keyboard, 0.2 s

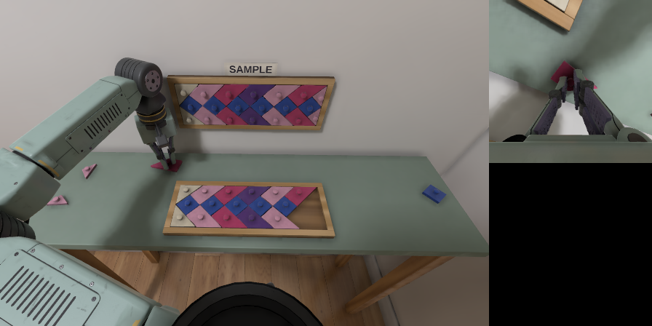R -217 483 456, 0 100 0, -90 0 -43, 10. Base. Camera 510, 0 74 67, 100 0 0

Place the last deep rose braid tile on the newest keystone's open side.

> d1 r9 x10
